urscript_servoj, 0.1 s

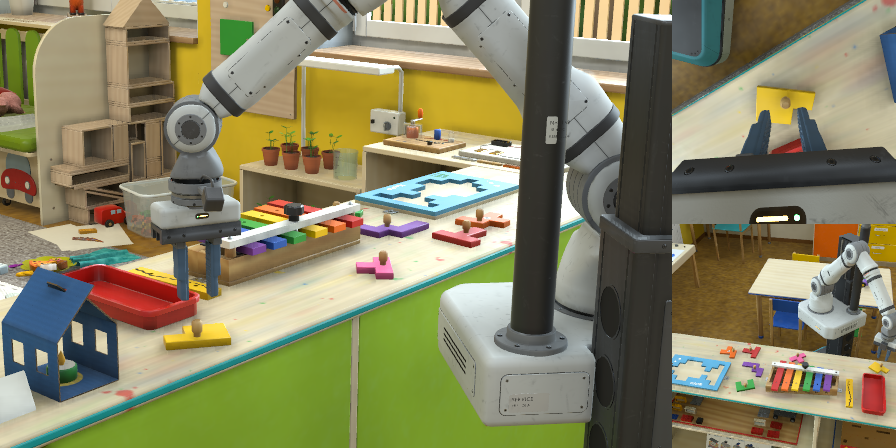R joints -84 35 97 0 48 64, 115 556 81, -1 -1 -100, -33 94 -1, 30. Torso joints 412. Base. Camera -1332 568 562, 96 -13 -26, -13 -99 2
servoj([-1.4704, 0.6186, 1.6963, 0.0069, 0.8355, 1.1248])
rq_move(184)
set_torso([0.412])
set_base([0.000, 0.000, 0.0000])

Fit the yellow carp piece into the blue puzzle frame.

servoj([-1.4674, 0.6727, 1.6998, 0.0073, 0.7781, 1.1214])
